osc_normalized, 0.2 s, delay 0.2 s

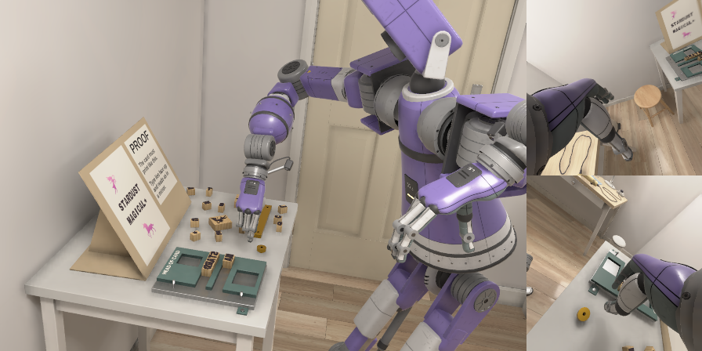R 355 -192 77, 1 0 -100, 48 88 0, 17, tips 15 24 125, 15 69 126, 6 43 74, -10 41 66. L 269 359 363, 0 0 -100, -98 17 0, 96, tips 15 12 123, 21 -106 124, 4 -106 125, -13 -107 122. Base. Camera 746 893 747, -32 -86 -40, -94 32 8

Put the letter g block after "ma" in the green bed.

[-0.228, -0.217, -0.033, 0.003, -0.001, 0.021, 0.65, 0.000, 0.000, 0.000, 0.000, 0.000, 0.000, 0.000, 0.000, 0.000, 0.000, 0.000, 0.000, 0.000, 0.000, 0.000, 0.000, 0.000, 0.000, -1.00, 0.000, 0.000, 0.000, 0.000, 0.000, 0.000, 0.000, 0.000, 0.000, 0.000, 0.000, 0.000, 0.000, 0.000, 0.000]
